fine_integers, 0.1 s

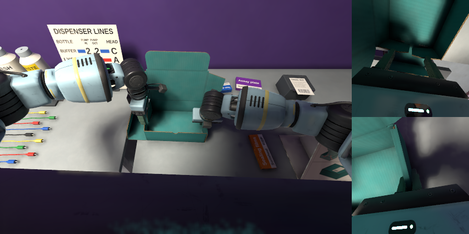R 505 -109 27, 30 -3 -96, -2 -100 2, 10. L 504 143 87, 2 0 -100, -100 2 -2, 77. Base. Head 2 56. Camera 144 1 591, 57 2 -82, 4 -100 0
50549,-10931,2732,30835,-338,4660,953,50431,14348,8704,-21847,22317,-232,7736,0,0,0,363,9721

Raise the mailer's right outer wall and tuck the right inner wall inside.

50718,-10831,2250,30512,-532,4538,0,50331,14458,7390,-21845,22377,-85,7800,-5,6,4,365,9720
